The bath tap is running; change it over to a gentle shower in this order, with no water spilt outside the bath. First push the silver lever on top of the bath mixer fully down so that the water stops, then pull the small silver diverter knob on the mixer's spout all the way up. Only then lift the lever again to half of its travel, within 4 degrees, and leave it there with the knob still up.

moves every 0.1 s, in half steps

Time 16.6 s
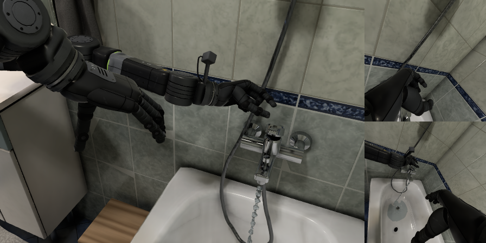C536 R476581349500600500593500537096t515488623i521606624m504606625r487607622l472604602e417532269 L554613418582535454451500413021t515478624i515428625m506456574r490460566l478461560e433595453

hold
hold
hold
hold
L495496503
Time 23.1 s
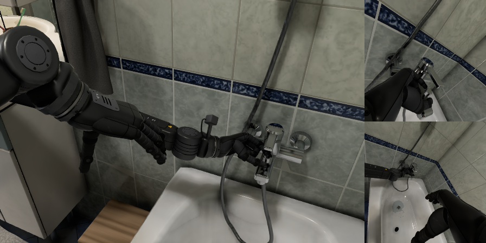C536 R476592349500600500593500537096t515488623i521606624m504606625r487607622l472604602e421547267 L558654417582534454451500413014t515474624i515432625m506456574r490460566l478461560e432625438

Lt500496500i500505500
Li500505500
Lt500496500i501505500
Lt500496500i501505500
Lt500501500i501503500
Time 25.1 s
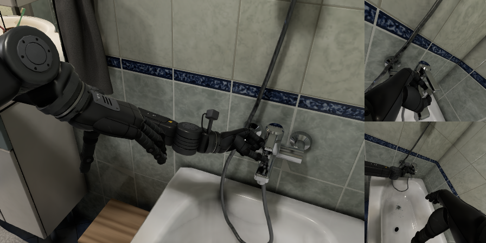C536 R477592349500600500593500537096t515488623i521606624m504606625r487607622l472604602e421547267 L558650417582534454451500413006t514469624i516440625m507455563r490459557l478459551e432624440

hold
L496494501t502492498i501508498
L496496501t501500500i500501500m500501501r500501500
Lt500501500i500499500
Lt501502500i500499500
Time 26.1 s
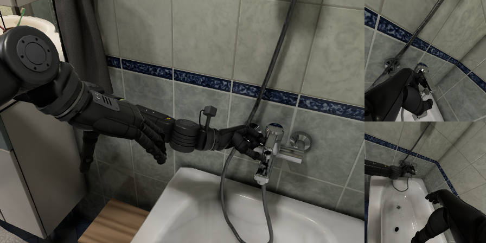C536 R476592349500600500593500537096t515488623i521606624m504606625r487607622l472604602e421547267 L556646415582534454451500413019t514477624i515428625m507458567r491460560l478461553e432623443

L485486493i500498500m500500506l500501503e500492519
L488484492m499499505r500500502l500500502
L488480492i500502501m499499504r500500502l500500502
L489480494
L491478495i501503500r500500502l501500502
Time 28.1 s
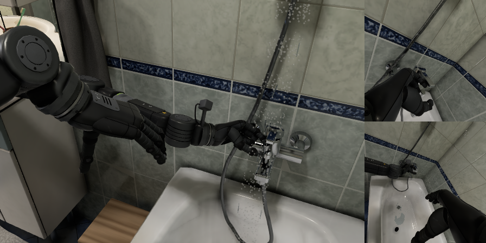C536 R476592349500600500593500537096t515488623i521606624m504606625r487607622l472604602e421548267 L553641413582534454452499413020t515478624i515429625m506457574r490460566l479461559e432622448

Li501501500
hold
hold
hold
Li500500501
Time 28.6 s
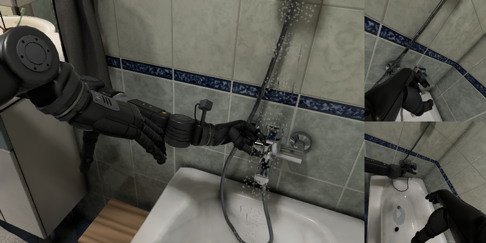C536 R476592349500600500593500537096t515488623i521606624m504606625r487607622l472604602e421548267 L553641413582534454452499413020t515478624i515429625m506457574r490460566l479461559e432622448

hold
hold
hold
hold
Li501502499
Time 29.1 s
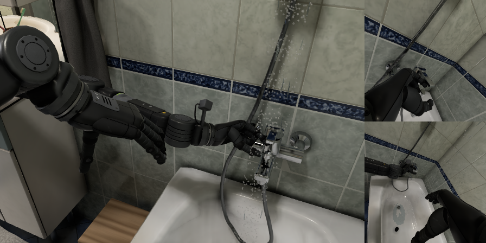C536 R476592349500600500593500537096t515488623i521606624m504606625r487607622l472604602e421548267 L553641413582534454452499413021t515478624i515428626m506457574r490460566l479461559e432622448

hold
hold
hold
hold
hold
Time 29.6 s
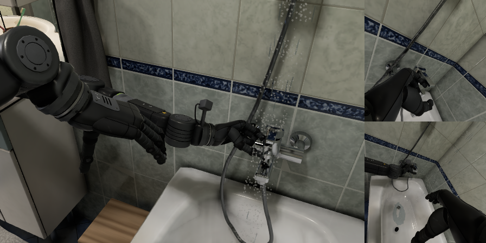C536 R476592349500600500593500537096t515488623i521606624m504606625r487607622l472604602e421548267 L553641413582534454452499413021t515478624i515429625m506457574r490460566l479461559e432622448

L497494501i501500500
L497492501i501500500
Li500500501
L499494502i500501500
Li500501500
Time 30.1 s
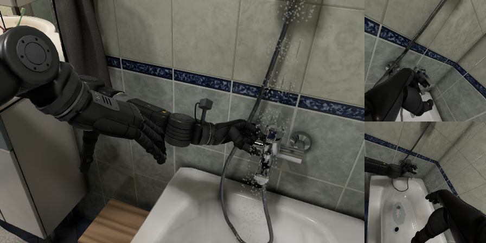C536 R476592349500600500593500537096t515488623i521606624m504606625r487607622l472604602e421548267 L553640414582534454452499413021t515478624i515428626m506457574r490460566l479461559e432621449

hold
L496496501
L483500507
L469504511
L451500509e480516552
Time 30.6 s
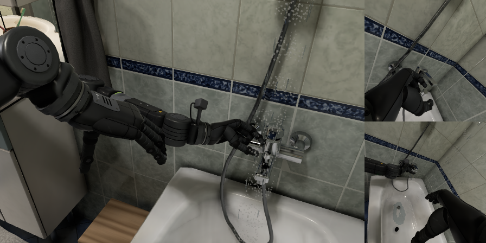C536 R476592349500600500593500537096t515488623i521606624m504606625r487607622l472604602e421547267 L549641414582534454452500413021t515478624i515428625m506457574r490460566l479461559e431623452

L437486500i499500500e479512556
L433470486e482506547
L436460470e489500528
L442454459e496494513
L449454458e501492504
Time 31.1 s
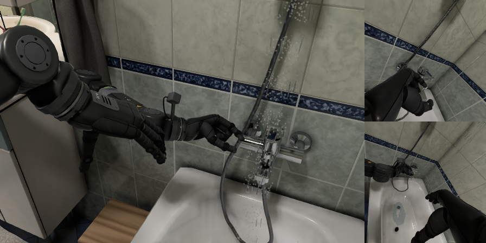C536 R476592349500600500593500537096t515488623i521606624m504606625r487607622l472604602e421548267 L534632408582534454451500413021t515478624i515428626m506457574r490460566l479461559e427624462

L461460464e505492497
L471470473e506494496
L484482486e503496497
L493492496
hold
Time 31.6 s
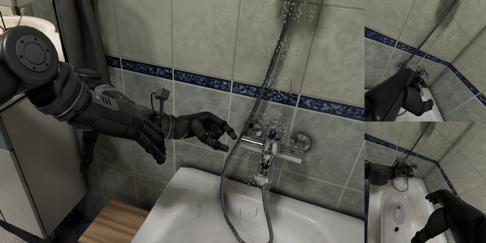C536 R476592349500600500593500537096t515488623i521606624m504606625r487607622l472604602e421548267 L529627403582534454452500413021t515478624i515428626m506457574r490460566l479461559e427623462

hold
hold
hold
hold
L497498501
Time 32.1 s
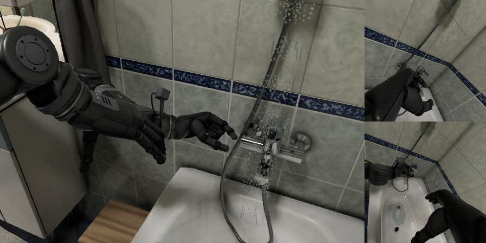C536 R476592349500600500593500537096t515488623i521606624m504606625r487607622l472604602e421548267 L529627403582534454451500413021t515478624i515428626m506457574r490460566l479461559e427623462

hold
hold
hold
hold
hold
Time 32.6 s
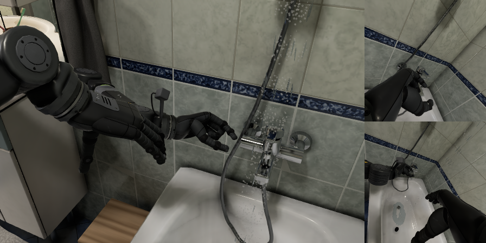C536 R476592349500600500593500537096t515488623i521606624m504606625r487607622l472604602e421548267 L529627403582534454451500413021t515478624i515428626m506457574r490460566l479461559e427623462

hold
hold
hold
hold
hold
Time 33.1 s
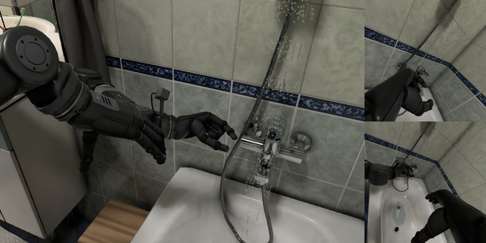C536 R476592349500600500593500537096t515488623i521606624m504606625r487607622l472604602e421548267 L529627403582534454451500413021t515478624i515428626m506457574r490460566l479461559e427623462

done
